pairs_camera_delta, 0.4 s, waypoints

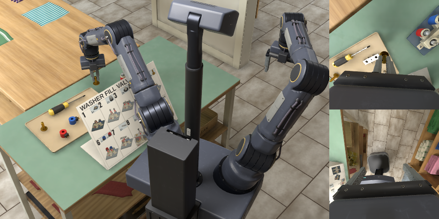R 452 -142 1631, 2 73 68, 86 33 -39, 110. L -331 -152 2029, 2 73 68, 98 -14 12, 11. Base. Camera 1383, -2 -73 -68

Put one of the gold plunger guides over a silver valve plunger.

R: position x=+0 y=+0 z=+0 rotation rx=+0.1 ry=+0.0 rz=+0.0 | L: position x=+121 y=-71 z=+54 rotation rx=+0.2 ry=+0.2 rz=-0.3 grip=-11 | base forward=+0 left=+0 turn_left=+0.0
